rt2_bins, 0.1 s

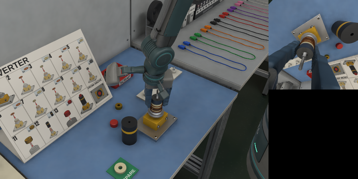R 523 -59 102, 10 -19 -98, 90 44 1, 40. Base. Camera 334 632 748, 26 -73 -64, -94 -34 1

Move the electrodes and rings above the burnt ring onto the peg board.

0 128 128 130 128 128 128 163 128 128 128
